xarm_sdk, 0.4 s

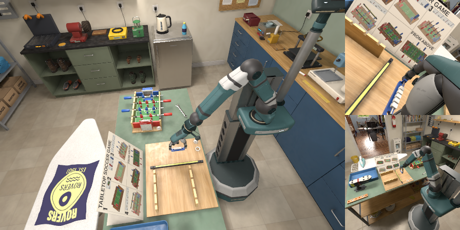R 185 -546 127, 12 1 -99, 2 -100 -1, 55, tips 15 -1 125, 15 94 126, 7 45 63. Base. Camera 759 -588 1053, -68 3 -74, 9 100 -4
arm.set_servo_cartesian([185.3, -546.1, 127.5, -179.7, -7.2, 1.1])
arm.set_gripper_position(487)
arm.move_thumb(15.0, -0.8, 125.0)
arm.move_index(15.5, 93.6, 125.9)
arm.move_middle(6.7, 44.9, 62.9)
base.move(0.0, 0.0, 0.0)

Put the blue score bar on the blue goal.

arm.set_servo_cartesian([185.0, -546.0, 127.6, -179.7, -7.3, 1.1])
arm.set_gripper_position(354)
arm.move_thumb(14.9, 8.2, 125.8)
arm.move_index(15.1, 84.9, 126.8)
arm.move_middle(6.7, 44.9, 62.8)
base.move(-62.9, 0.0, 0.0)
